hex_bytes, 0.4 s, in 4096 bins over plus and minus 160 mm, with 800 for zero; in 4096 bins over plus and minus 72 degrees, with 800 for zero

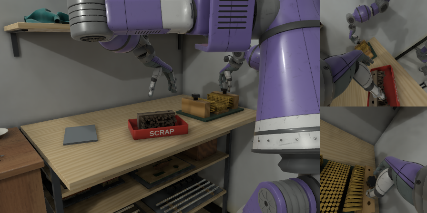R 339 245 1296, 0 100 0, -30 0 95, 36, tips 15 12 124, 15 82 125, 7 44 74, -10 40 66. L 9 185 919, 0 100 0, -79 0 -61, 96, tips 15 9 124, 21 -103 125, 4 -103 125, -12 -103 121. Base. Camera 1158, 0 26 97, 100 1 0

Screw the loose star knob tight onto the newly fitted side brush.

80480380A800801870B7A8018668007FF794801800800800800800800800800800800800800000800800800800800800800800800800800800800800800
